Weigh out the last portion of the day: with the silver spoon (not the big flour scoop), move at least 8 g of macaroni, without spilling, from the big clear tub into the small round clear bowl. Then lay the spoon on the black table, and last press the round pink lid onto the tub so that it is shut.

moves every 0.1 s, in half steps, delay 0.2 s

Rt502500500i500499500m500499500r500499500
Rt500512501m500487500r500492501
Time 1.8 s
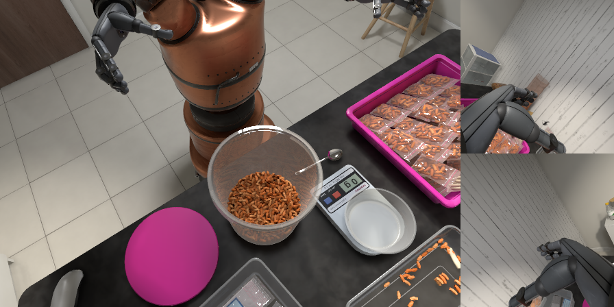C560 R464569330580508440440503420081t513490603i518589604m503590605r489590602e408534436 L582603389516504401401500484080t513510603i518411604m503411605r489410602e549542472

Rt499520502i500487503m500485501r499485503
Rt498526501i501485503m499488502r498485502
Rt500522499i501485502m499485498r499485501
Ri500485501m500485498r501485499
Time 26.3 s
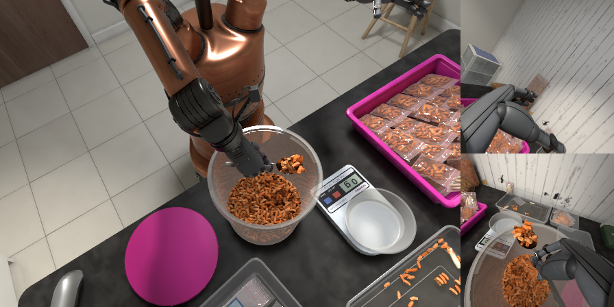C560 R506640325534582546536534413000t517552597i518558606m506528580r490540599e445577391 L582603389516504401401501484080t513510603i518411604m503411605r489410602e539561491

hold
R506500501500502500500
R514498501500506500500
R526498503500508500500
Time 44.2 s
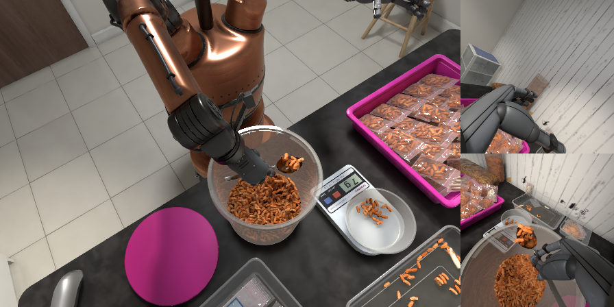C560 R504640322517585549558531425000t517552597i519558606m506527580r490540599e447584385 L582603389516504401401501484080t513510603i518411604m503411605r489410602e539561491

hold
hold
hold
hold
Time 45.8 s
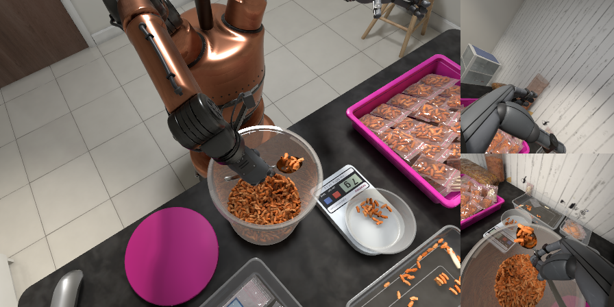C560 R504640322517585549558531425000t517552597i519558606m506527580r490540599e447584385 L582603389516504401401501484080t513510603i518411604m503411605r489410602e539561491

hold
hold
hold
hold
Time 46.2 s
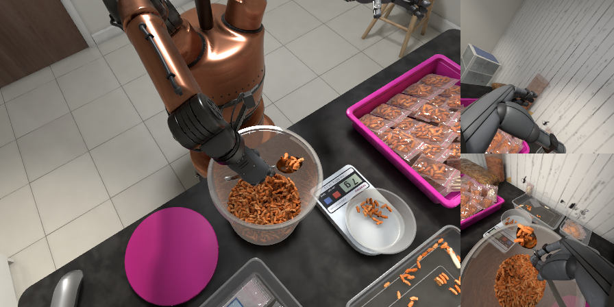C560 R504640322517585549558531425000t517552597i519558606m506527580r490540599e447584385 L582603389516504401401501484080t513510603i518411604m503411605r489410602e539561491

hold
hold
hold
hold
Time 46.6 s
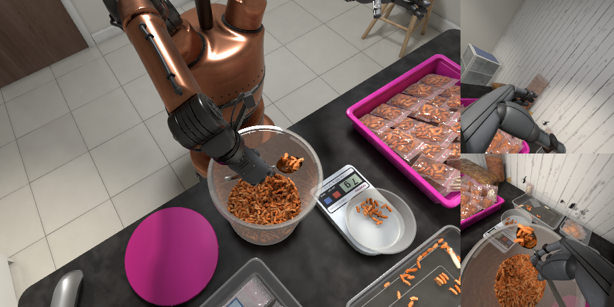C560 R504640322517585549558531425000t517552597i519558606m506527580r490540599e447584385 L582603389516504401401501484080t513510603i518411604m503411605r489410602e539561491

hold
hold
hold
hold
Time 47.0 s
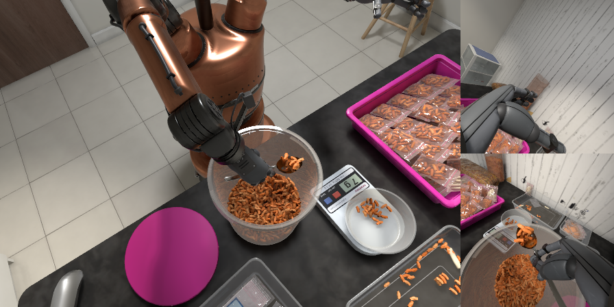C560 R504640322517585549558531425000t517552597i519558606m506527580r490540599e447584385 L582603389516504401401501484080t513510603i518411604m503411605r489410602e539561491

hold
hold
hold
hold
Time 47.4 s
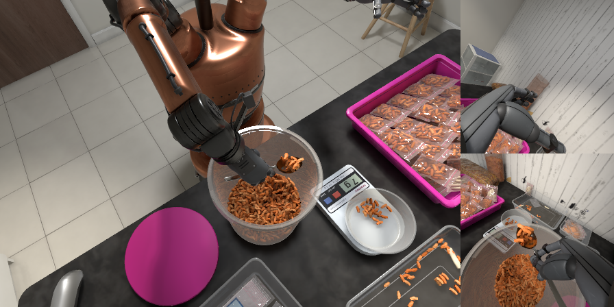C560 R504640322517585549558531425000t517552597i519558606m506527580r490540599e447584385 L582603389516504401401501484080t513510603i518411604m503411605r489410602e539561491

hold
hold
hold
hold
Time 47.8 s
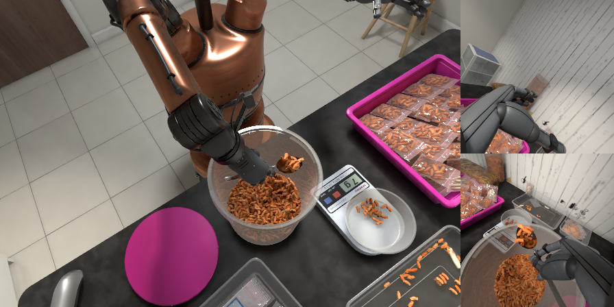C560 R504640322517585549558531425000t517552597i519558606m506527580r490540599e447584385 L582603389516504401401501484080t513510603i518411604m503411605r489410602e539561491

hold
hold
hold
hold
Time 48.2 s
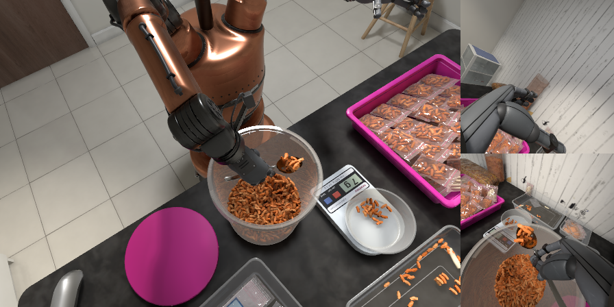C560 R504640322517585549558531425000t517552597i519558606m506527580r490540599e447584385 L582603389516504401401501484080t513510603i518411604m503411605r489410602e539561491

hold
hold
hold
hold
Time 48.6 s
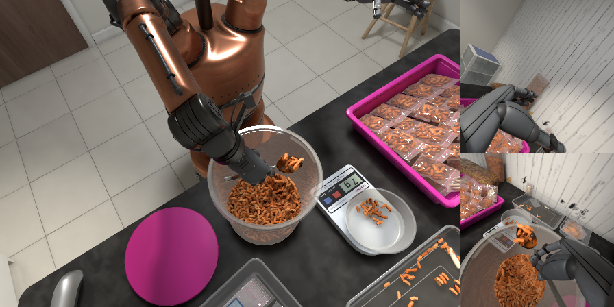C560 R504640322517585549558531425000t517552597i519558606m506527580r490540599e447584385 L582603389516504401401501484080t513510603i518411604m503411605r489410602e539561491

hold
hold
hold
hold
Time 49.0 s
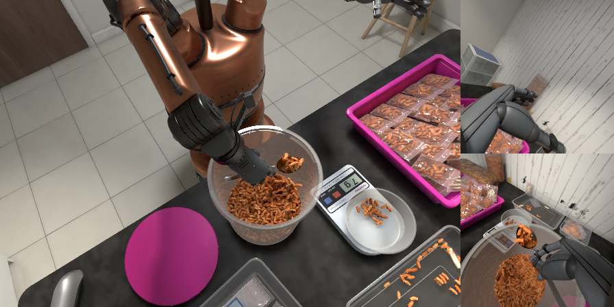C560 R504640322517585549558531425000t517552597i519558606m506527580r490540599e447584385 L582603389516504401401501484080t513510603i518411604m503411605r489410602e539561491

hold
hold
hold
hold
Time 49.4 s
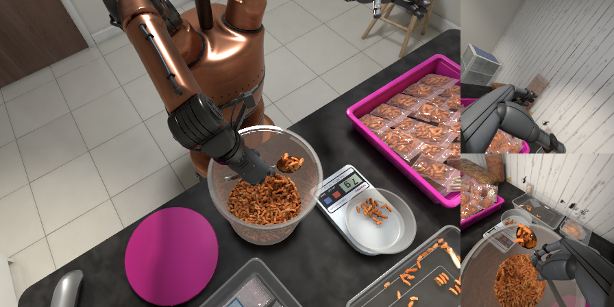C560 R504640322517585549558531425000t517552597i519558606m506527580r490540599e447584385 L582603389516504401401501484080t513510603i518411604m503411605r489410602e539561491

hold
hold
hold
hold
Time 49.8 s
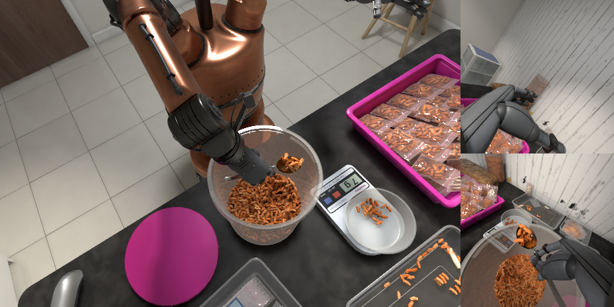C560 R504640322517585549558531425000t517552597i519558606m506527580r490540599e447584385 L582603389516504401401501484080t513510603i518411604m503411605r489410602e539561491

hold
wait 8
R504498502500504500500
R512498503500506500500
R526498505500510498500
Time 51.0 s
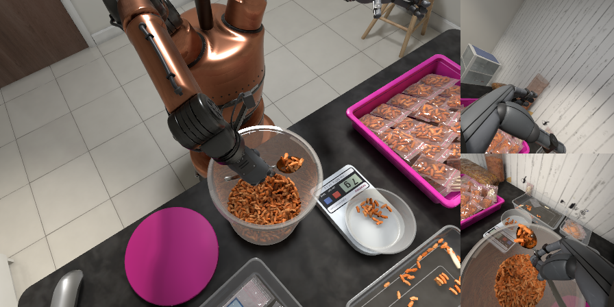C560 R505640322518585549557532424000t517552597i519558606m506527580r490540599e447584385 L582603389516504401401501484080t513510603i518411604m503411605r489410602e539561491

R540498504500516498500
R553498508500524500500
R565498509498528500500
R577498512498532500500
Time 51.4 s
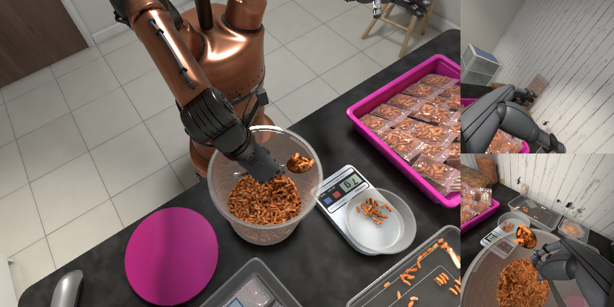C560 R513640323524585547547532418000t517552597i519558606m506527580r490540599e451583387 L582603389516504401401501484080t513510603i518411604m503411605r489410602e539561491

R583498513498534500500
R585498513498536498500
R585498513498536498500
R585498513498536500500
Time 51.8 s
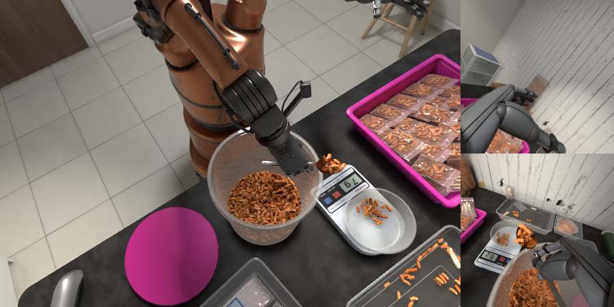C560 R533640325537585537522530407000t517552597i519558606m506527580r490540599e463583391 L582603389516504401401501484080t513510603i518411604m503411605r489410602e539561491

R585500511498536500500
R581506511498534498500
R573514510498532498500
R564524507498528498500
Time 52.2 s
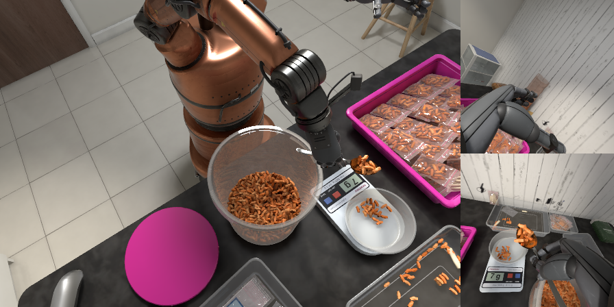C560 R552641327546585525498530405000t517552597i519558606m506527580r490540599e478587397 L582603389516504401401501484080t513510603i518411604m503411605r489410602e539561491

R556534506500524500500
R546546503500520500500
R538556500498516498500
R526566497498512498500
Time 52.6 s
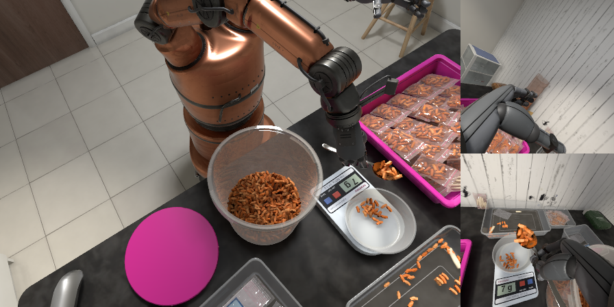C560 R562647327549585518483530406000t517552597i519558606m506527580r490540599e490598399 L582603389516504401401501484080t513510603i518411604m503411605r489410602e539561491

R521574496500508500500
R515582494500506500500
R513584493500504500500
R509584495500504500500
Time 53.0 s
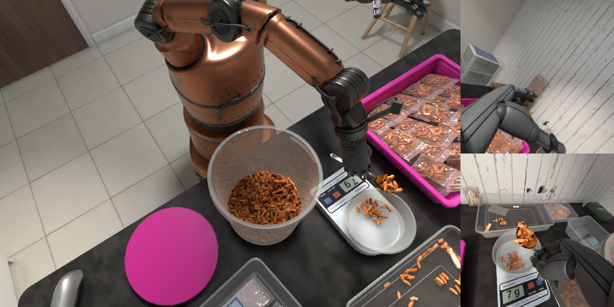C560 R568664326551585514477529407000t517552597i519558606m506527580r490540599e496609398 L582603389516504401401501484080t513510603i518411604m503411605r489410602e539561491

R509580495
R507568495
R502554496498500500500
R498536496493496505500
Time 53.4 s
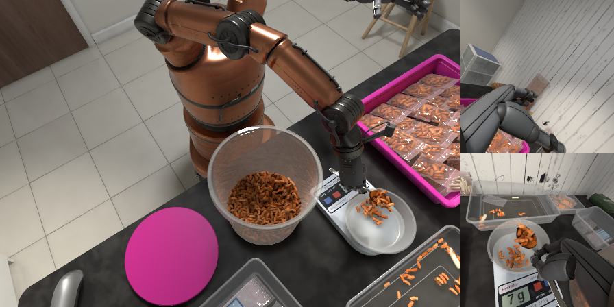C560 R570681325551585513475529408000t517552597i519558606m506527580r490540599e498620396 L582603389516504401401501484080t513510603i518411604m503411605r489410602e539561491

R497522494489488511500
R495512491484480514500
R493504489482478518500
R493500489482476520500
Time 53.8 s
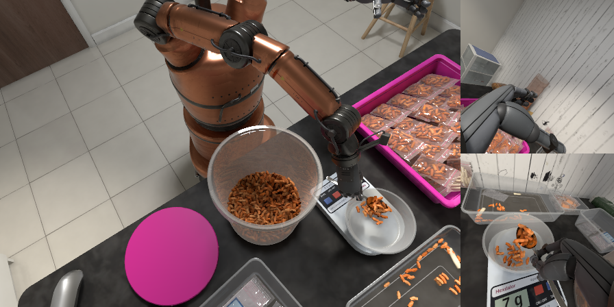C560 R569687323544589511481521404000t517552597i519558606m506527580r490540599e499625396 L582603389516504401401501484080t513510603i518411604m503411605r489410602e539561491

R493502491482474520500
R491502489480474520500
R491500489480476522500
R493500491480478522500
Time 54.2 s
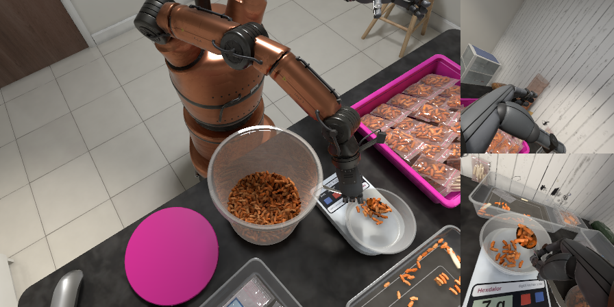C560 R567688320528596504497505400000t517552597i519558606m506527580r490540599e500626397 L582603389516504401401501484080t513510603i518411604m503411605r489410602e539561491

R493502493480480522500
R493500493479482524500
R495498493479482526500
R497498494477484526500
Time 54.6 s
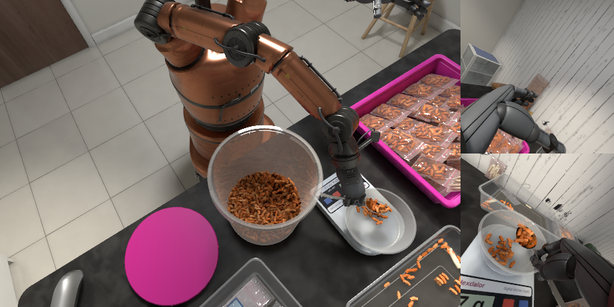C560 R564688318510599493513491401000t517552597i519558606m506527580r490540599e502627399 L582603389516504401401501484080t513510603i518411604m503411605r489410602e539561491

R497498494477486526500
R496500496477484526500
R496498496477484526500
R496500496477486524500
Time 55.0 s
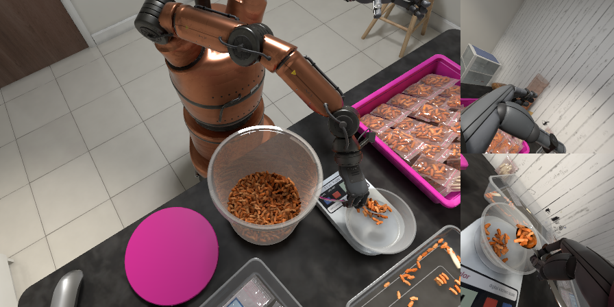C560 R563688316490596474530478407000t517552597i519558606m506527580r490540599e504630402 L582603389516504401401501484080t513510603i518411604m503411605r489410602e539561491

R498498496475486524500
R500498496475486526500
R502498496475486526500
R503498494475486524500
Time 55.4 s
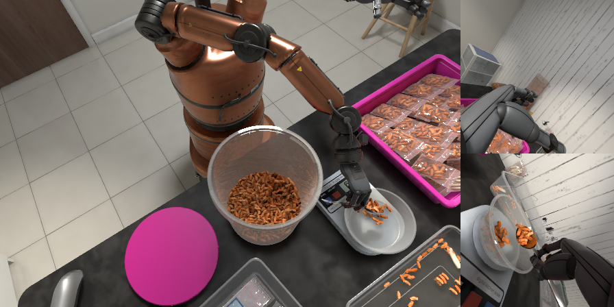C560 R562687315478588458543470415000t517552597i519558606m506527580r490540599e507633407 L582603389516504401401501484080t513510603i518411604m503411605r489410602e539561491

R503498494475486524500
R504498496475484524500
R504500496475484526500
R505500494475484526500
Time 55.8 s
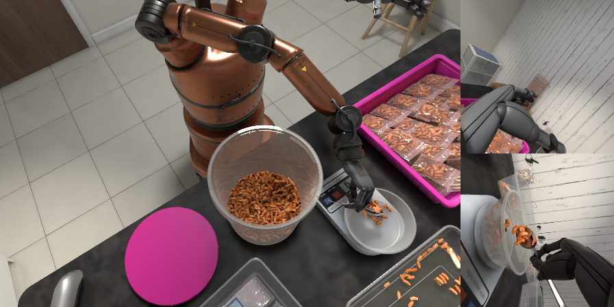C560 R563687313469574441558465426000t517552597i519558606m506527580r490540599e509638410 L582603389516504401401501484080t513510603i518411604m503411605r489410602e539561491

R507500493477482524500
R507500493478482522500
R507500493478482522500
R509502493477482524500
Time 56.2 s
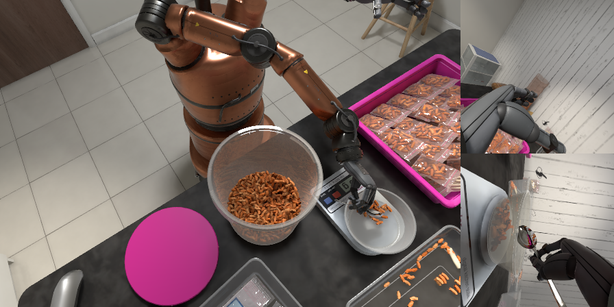C560 R564686311465556425573466440000t517552597i519558606m506527580r490540599e510644413 L582603389516504401401501484080t513510603i518411604m503411605r489410602e539561491

R507502493480482522500
R504502496487488513500
hold
hold
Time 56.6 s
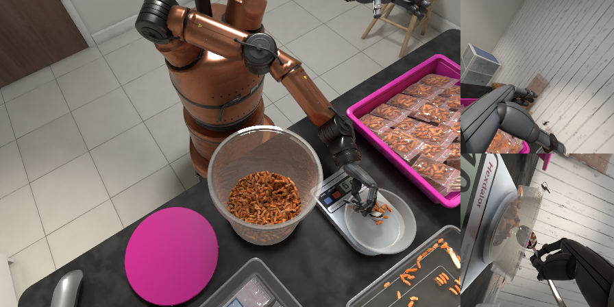C560 R566686309467540414584470454000t517552597i519558606m506527580r490540599e510650414 L582603389516504401401501484080t513510603i518411604m503411605r489410602e539561491

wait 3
R498498500
hold
R498498500
hold
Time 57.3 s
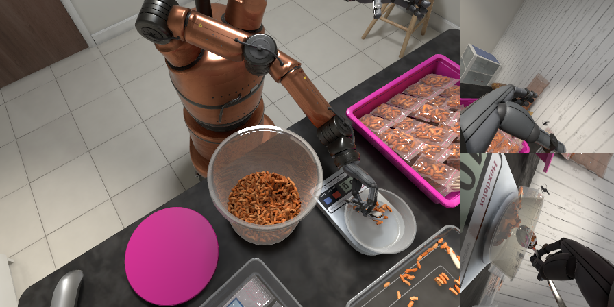C560 R566686309468539414584470454000t517552597i519558606m506527580r490540599e510650414 L582603389516504401401501484080t513510603i518411604m503411605r489410602e539561491

R500498500
hold
R498494502502500496500
R498488504505502490500
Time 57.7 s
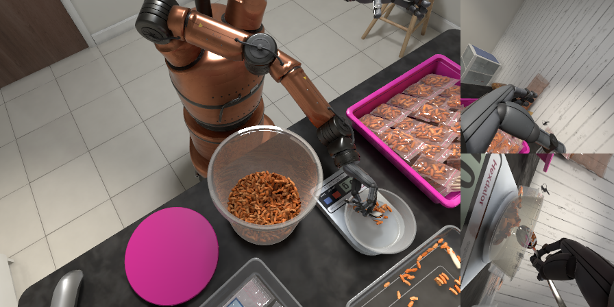C560 R566686309468539414584470455000t517552597i519558606m506527580r490540599e510650414 L582603389516504401401501484080t513510603i518411604m503411605r489410602e539561491

R495478510510504481500
R495474514515504473500
R493468513517504470500
R491466513517506470500
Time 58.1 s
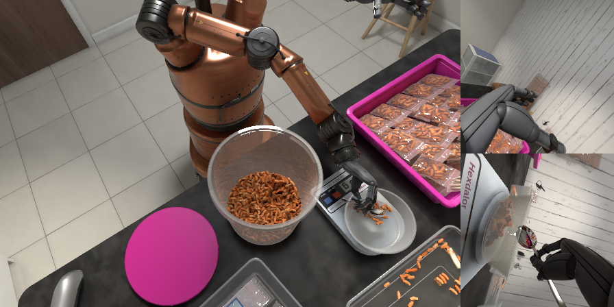C560 R565683311472550418578462451000t517552597i519558606m506527580r490540599e512646419 L582603389516504401401501484080t513510603i518411604m503411605r489410602e539561491

R490470517517506470500
R492476521519506470500
R491482525523508472500
R489488529525510476500
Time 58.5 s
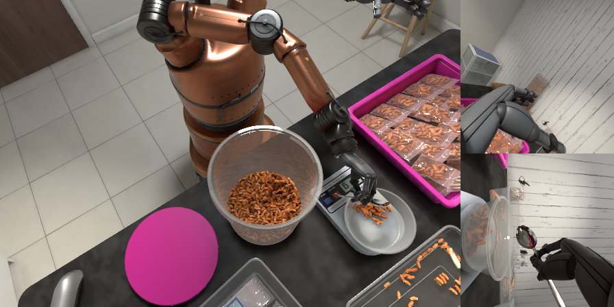C560 R563677315482565426566453442000t517552597i519558606m506527580r490540599e515637426 L582603389516504401401501484080t513510603i518411604m503411605r489410602e539561491

R488496537526510481500
R489504543530510483500
R489510545532512483500
R487512547534512485500
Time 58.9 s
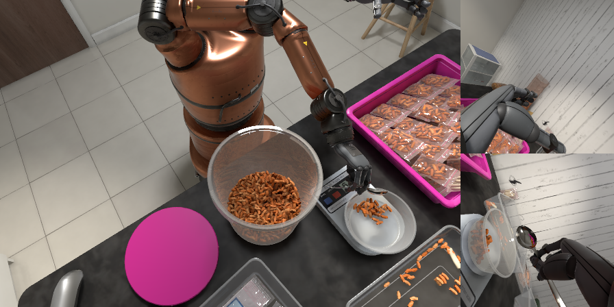C560 R561677323489581442554456428000t517552597i519558606m506527580r490540599e514624429 L582603389516504401401501484080t513510603i518411604m503411605r489410602e539561491

R487514549534512485500
R487514551534512485500
R489516551534512485500
R487516549533510487500
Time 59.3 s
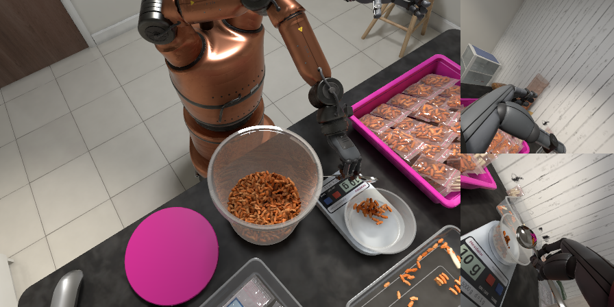C560 R559681335496593465542470415000t517552597i519558606m506527580r490540599e510610428 L582603389516504401401501484080t513510603i518411604m503411605r489410602e539561491

R487516547533510487500
R487516549534512485500
R487518549532512485500
R487518549532512485500
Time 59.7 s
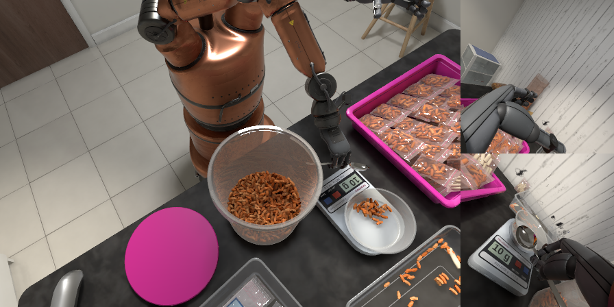C560 R557685346504599489533488406000t517552597i519558606m506527580r490540599e504599423 L582603389516504401401501484080t513510603i518411604m503411605r489410602e539561491

R487518549534512485500
R487516549534510485500
R485518549533510487500
R487520549533510487500
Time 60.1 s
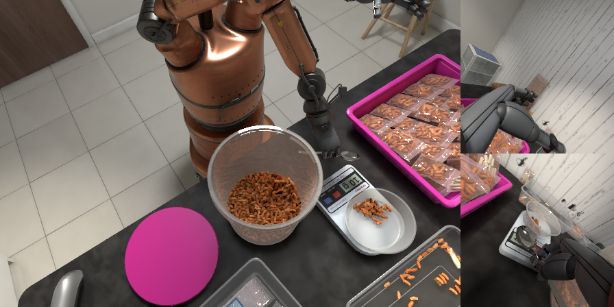C560 R555690359517597515524510403000t517552597i519558606m506527580r490540599e498593417 L582603389516504401401501484080t513510603i518411604m503411605r489410602e539561491

R487520545530510487500
R488522539526510487500
R491524531519508490500
R494526523513504491500
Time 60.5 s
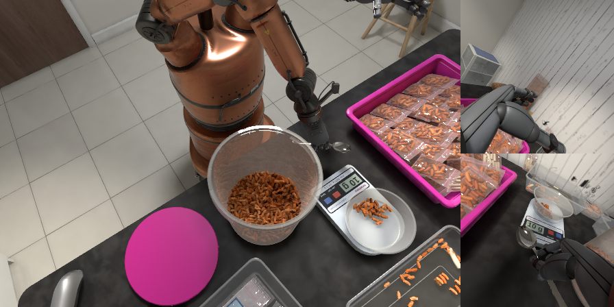C560 R553694368527591531519527405000t517552597i519558606m506527580r490540599e492590409 L582603389516504401401501484080t513510603i518411604m503411605r489410602e539561491

R496530516507502495500
R497534508500502496500
R498534502496500498500
R498534502494500497500
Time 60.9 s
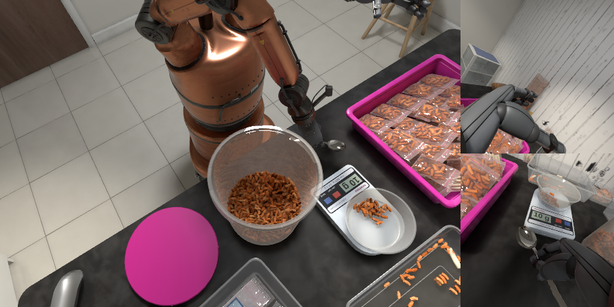C560 R552700372532588535518531407000t517552597i519558606m506527580r490540599e492593407 L582603389516504401401501484080t513510603i518411604m503411605r489410602e539561491

R500532500494500497500
R500530502494500497500
R498522500
R500514500498500500500
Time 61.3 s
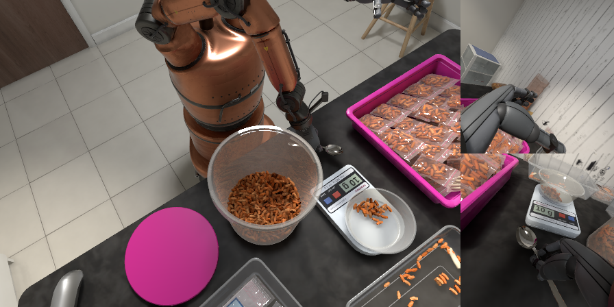C560 R552707372534589532519527406000t517552597i519558606m506527580r490540599e497598409 L582603389516504401401501484080t513510603i518411604m503411605r489410602e539561491

hold
hold
hold
hold
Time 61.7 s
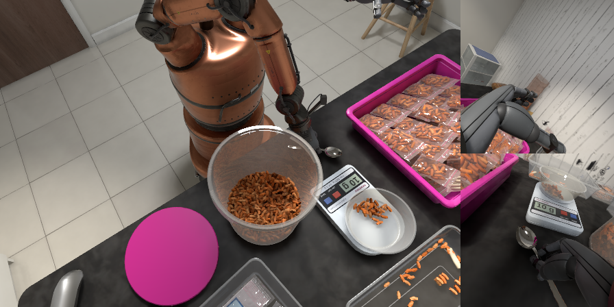C560 R552709372534589531519526405000t517552597i519558606m506527580r490540599e498600410 L582603389516504401401501484080t513510603i518411604m503411605r489410602e539561491

hold
Rt498487505i500506500m500501500r500505501
Rt500488505i500508501m500501500
Rt503486506i499508501m500500501r500507503
Rt502483506i499508500m500500501r501507503
Rt499483505i500508500m500500499r500507503
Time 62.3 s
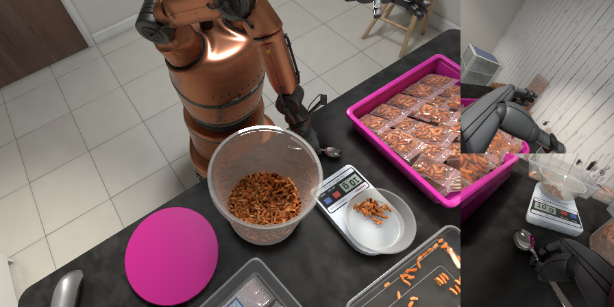C560 R552709372534589531519526405000t518544601i519565607m506527580r490546600e498599410 L582603389516504401401501484080t513510603i518411604m503411605r489410602e539561491

Rt497483504i501508500m500500499r500507502
Rt496483503i501506500r500507502
Rt497483501i501505500r500507502
Rt497484500i501504500r500507502
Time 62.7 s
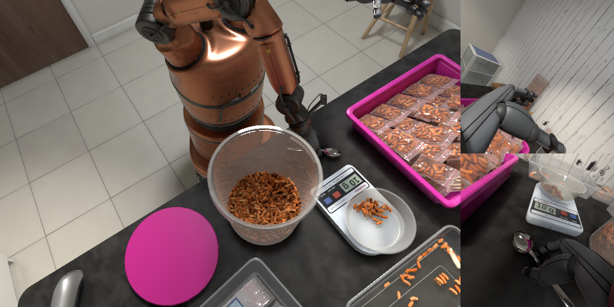C560 R552709372534589531519526405012t518525606i519573607m506527579r490551602e498599410 L582603389516504401401501484080t513510603i518411604m503411605r489410602e539561491

Rt498485499i500504500r499507502
Rt498488499i500504500r499507502
Ri500504499r499507502
R498498500i500503499
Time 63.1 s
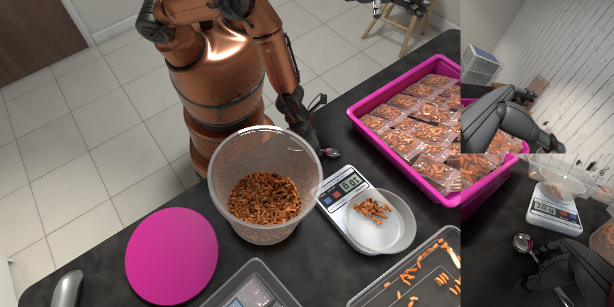C560 R552709372534589531519526405037t514504607i520580607m506527579r490553603e498599410 L582603389516504401401501484080t513510603i518411604m503411605r489410602e539561491

R498476500r499507502
R498450500500502500500r499507501
R500434502r500508501
R500436502t500498499
